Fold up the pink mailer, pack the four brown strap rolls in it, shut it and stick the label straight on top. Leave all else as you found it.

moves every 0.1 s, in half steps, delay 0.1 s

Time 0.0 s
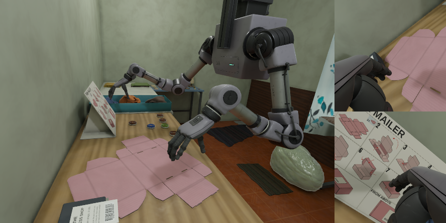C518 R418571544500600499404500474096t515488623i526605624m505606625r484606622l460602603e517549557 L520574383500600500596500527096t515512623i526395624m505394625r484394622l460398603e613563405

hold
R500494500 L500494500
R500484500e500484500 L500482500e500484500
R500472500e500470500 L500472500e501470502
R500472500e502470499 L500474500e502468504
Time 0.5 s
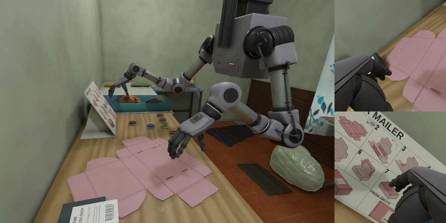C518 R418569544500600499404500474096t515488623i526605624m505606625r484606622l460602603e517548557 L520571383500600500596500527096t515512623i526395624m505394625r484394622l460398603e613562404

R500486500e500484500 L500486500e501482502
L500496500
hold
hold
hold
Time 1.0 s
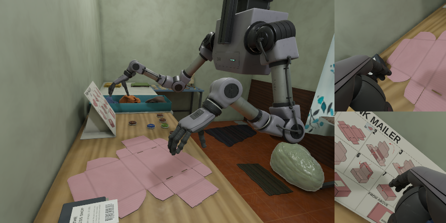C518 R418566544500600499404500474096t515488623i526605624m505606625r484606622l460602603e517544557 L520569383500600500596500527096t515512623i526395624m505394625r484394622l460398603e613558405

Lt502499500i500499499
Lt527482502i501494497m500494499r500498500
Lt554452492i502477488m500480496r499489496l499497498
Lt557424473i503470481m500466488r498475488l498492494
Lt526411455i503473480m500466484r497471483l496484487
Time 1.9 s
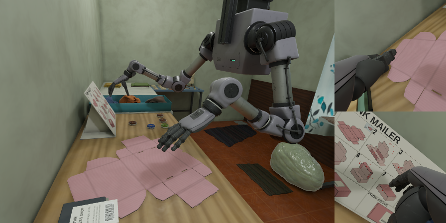C518 R418566544500600499404500474096t515488623i526605624m505606625r484606622l460602603e517544557 L520569383500600500596500527029t562400576i530360601m505351607r481361604l456381590e613558405

Lt494517511i495548527m500559520r503533517l503515511
Lt483530512i492580522m500596494r508581508l511550516
Lt471541505i493570510m500586460r508593468l516577491
Lt468540495i496543499m500548453r505563447l513564461
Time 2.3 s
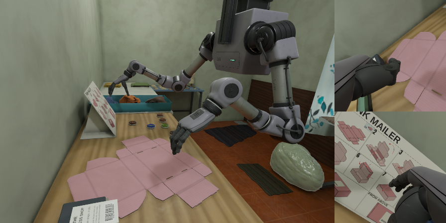C518 R418566544500600499404500474096t515488623i526605624m505606625r484606622l460602603e517544557 L520569383500600500596500527000t550420588i523421630m505430617r486418619l463413605e613558405

Lt478526494r501521456l506533459
Lt487514494
Lt493504497i500502499m500500495l500501494
Rt502501500i500502499 Lt498501497i500504499r500500499l500499496
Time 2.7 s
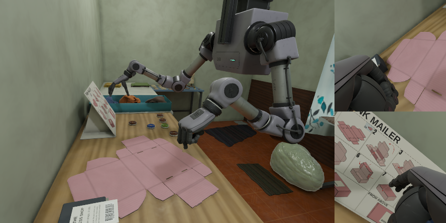C518 R418566544500600499404500474096t515488623i526605624m505606625r484606622l460602603e517544557 L520569383500600500596500527000t523454582i521448626m505457578r489460567l473463563e613558405

Rt527518502i501506497m500506499r500502499 Lt499501499i500503499l500499497
Rt554548492i503523487m500519496r499511496l499503498
Rt557576473i504533478m500534487r497525488l498508494 Lt499500499
Rt526589455i504533474m500534484r497526486l496516487 Lt499500499
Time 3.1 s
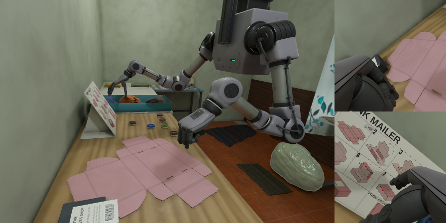C518 R418566544500600499404500474087t556516622i527616620m505619623r483613619l460603603e517544557 L520569383500600500596500527000t522456581i520453624m505456574r489460567l473462560e613558405

Rt490573458i503522480m500527482r498522485l496516486
Ri501510490r499512490l497513488
Rt484516492i500500499l499505494
Rt495498504i498482516m500486511r500497502l500502498
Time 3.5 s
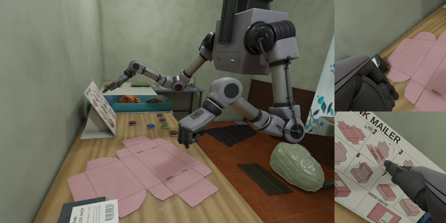C518 R418566544500600499404500474032t562600576i530642599m505652604r480639603l456619590e517544557 L520569383500600500596500527000t521456580i520453624m505456574r489460567l473462560e613558405

Rt494482512i495451529m500441522r503466517l503485511
Rt485468513i492422524m500403497r508419506l511450516
Rt473457505i493429511m500412461r508408467l516423491
Rt468459495m500450453r505437448l513436461
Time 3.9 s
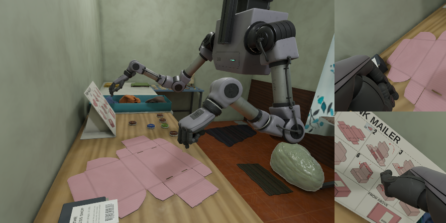C518 R418566544500600499404500474000t550580588i524581629m505572618r486581618l463587605e517544557 L520569383500600500596500527000t521456580i520453624m505456574r489460567l473462560e613558405

Rr501478461l506467459
Ri499494499
Rt496495497i500496499m500500495r500500495l500499494
R511502495498494501500t498498499i500494498r500501496l500501496 L500500500501506502500
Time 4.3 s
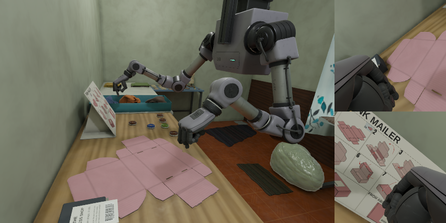C518 R418566544500600499404500474000t522546581i521553626m505543578r489539570l473537563e517544557 L520569383500600500596500527000t521456580i520453624m505456574r489460567l473462560e613558405

R535506479496480502500 L499504503502520504500
R555510467495468503500 L500506504503530505500
R564510463494462505500i500502501 L498508505503534507500
R564510463494462505500i500502501 L497506508503536507500
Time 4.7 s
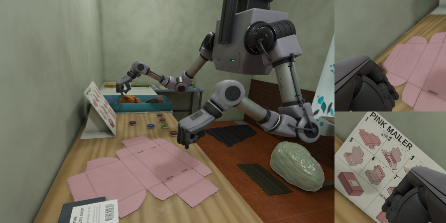C518 R426567540499600497409497458000t521544580i520545624m505544575r489540566l473538560e522546561 L519569384497600501599503511000t521456580i520454624m505456574r489460567l473462560e618554396

R564510463493462503500 L499508507503538507500
R563510464493462503500 L498508505503536507500
R563510464493462503500 L498508505503536507500
R563510464493462503500 L499506507506536508500
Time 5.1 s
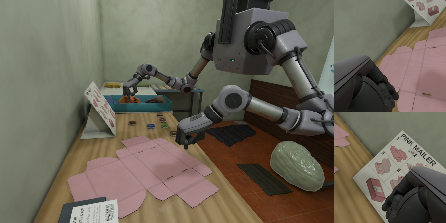C518 R441569531496600492426492433000t521544580i520548625m505544575r489540566l473538560e534548570 L519571385493600505598508481000t521456580i520454624m505456574r489460567l473462560e626540376

R564510461491462504500 L498506505506536508500
R564510463491460504500 L496508506503536507500
R564510463493460503500 L496508506503538507500
R563508464493462503500 L496508506503536507500
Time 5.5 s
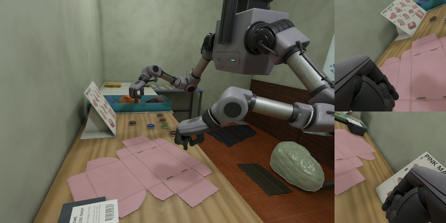C518 R453571524496599486446486417000t521544580i520548625m505544575r489540566l473538560e540547575 L518573387490599509590513459000t521456580i520454624m505456574r489460567l473462560e626532367

R562510462493462503500 L497506504503536507500
R563510464493462503500 L497506508503536507500
R562510462493462503500 L495506504503536507500
R562510462493462503500 L497506504503536507500
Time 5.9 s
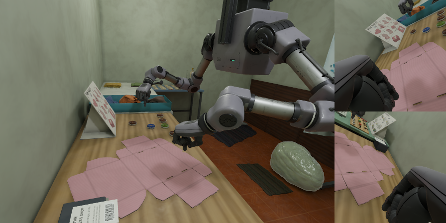C518 R467573516498598481471481406000t521544580i520548625m505544575r489540566l473538560e545548577 L517574388487598515576519437000t521456580i520454624m505456574r489460567l473462560e622529362

R563510464493462503500 L496506506503536507500
R563510464493462503500 L496506506503536505500
R562510462493462503500 L496508506503536505500
R552508469495468503500 L498506505503530505500
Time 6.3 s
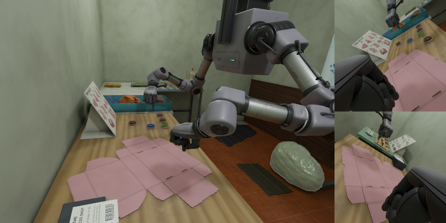C518 R480575508500597476498476403000t521544580i520548625m505544575r489540566l473538560e550551573 L517575390487597520556524420000t521456580i520454624m505456574r489460567l473462560e616532363

R531504481 L499502503504518503500
R507500497500494500500
hold
R498500501
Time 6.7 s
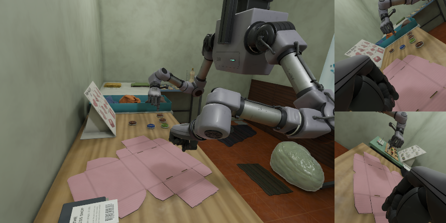C518 R485576504502597474510474404000t521544580i520548625m505544575r489540566l473538560e552553569 L516576390488597523546526415000t521456580i520454624m505456574r489460567l473462560e611536365

B502502500
B507512500
B516525500
L499498494498500501500 B522535500
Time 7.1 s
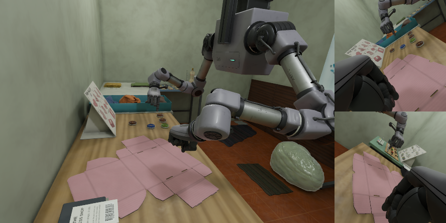C518 R484576502502597474510474404000t521544580i520548625m505544575r489540566l473538560e551553567 L515576388488596523546526415000t521456580i520454624m505456574r489460567l473462560e610536363

B524536500
B520531500
B511518500
hold
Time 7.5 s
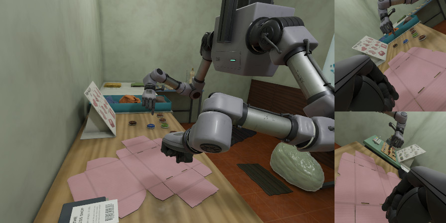C518 R479576484502597474510474404000t521544580i520548625m505544575r489540566l473538560e546553551 L510576370487597522546526415000t521456580i520454624m505456574r489460567l473462560e606536347

hold
hold
hold
hold
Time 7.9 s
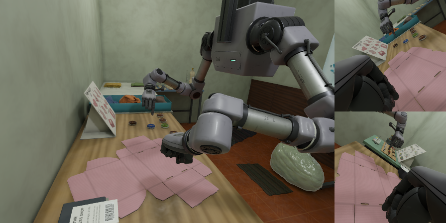C518 R479576485502597474510474404000t521544580i520548625m505544575r489540566l473538560e546553550 L510576371487597523546526415000t521456580i520454624m505456574r489460567l473462560e605536346

hold
hold
R500508500 L500508500
R500546500 L500546500
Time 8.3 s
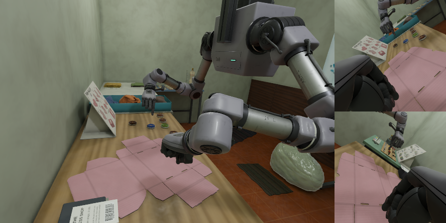C518 R479576485502597474510474404000t521544580i520548625m505544575r489540566l473538560e546553550 L510576371487597522546526415000t521456580i520454624m505456574r489460567l473462560e605536346

R500588500 L501588502
R503610501 L502610504
R501610502 L501610502
R500598500 L500598500
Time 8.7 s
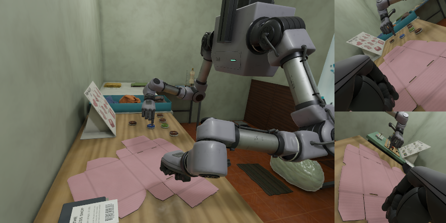C518 R480595485503597474510474404000t521544580i520548625m505544575r489540566l473538560e550557543 L510594371487596523546526415000t521456580i520454624m505456574r489460567l473462560e603545356

R500582500 L501582502
R500564500 L500566500
R500550500 L500550500
R500528500 L500528500
